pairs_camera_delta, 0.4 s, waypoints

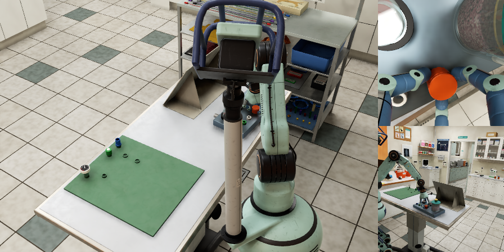R 320 -83 1906, 14 56 82, 99 -14 -7, 31, tips 0 -23 146, 20 12 147, -20 13 146. Base. Camera 1225, 0 -76 -64

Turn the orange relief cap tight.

position x=-1 y=-1 z=+0 rotation rx=+0.6 ry=+34.5 rz=+28.5 grip=-15 thumb thumb_x=+0 thumb_y=+10 thumb_z=-4 index index_x=-15 index_y=-6 index_z=-7 middle middle_x=+12 middle_y=-11 middle_z=-7 | base forward=+0 left=+0 turn_left=+0.0
